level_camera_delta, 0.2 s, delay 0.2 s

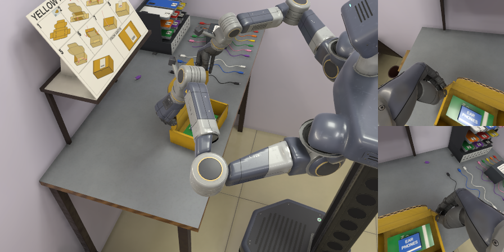R 29 829 1072, -23 88 -41, -37 31 87, 0, tips 14 38 125, 21 52 125, 4 53 126, -13 54 123, -28 50 109. L -77 828 848, 17 88 44, 90 -33 30, 0, tips 15 -37 124, 21 -51 124, 4 -51 125, -12 -50 123, -28 -49 110. Base. Camera 1005, -1 73 69, 100 2 0

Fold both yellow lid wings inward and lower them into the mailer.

R512506483491543488500t502517494i500496499m500495498r501494497l501499500 L520506501497459487501t500486495i500503499m501503498r501503499l500499500 B500500500
